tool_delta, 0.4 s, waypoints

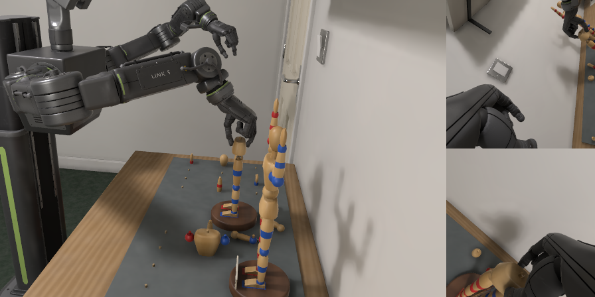R 60 315 822, 0 100 0, 100 0 -8, 15, tips 13 20 104, 13 57 105, 6 38 53, -8 35 47, -18 35 43. L 32 168 1244, 42 91 -5, -63 33 70, 17, tips 13 -19 104, 12 -60 105, 6 -37 62, -8 -33 55, -18 -33 50. Base. Camera 538, 2 38 93, 100 -6 0

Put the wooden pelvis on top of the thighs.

R502501503499500499485t501514496i502486496m500500500r500499501l500500500 L500500500500500500501t500499500i500500500m500500500l500500500 B500500500
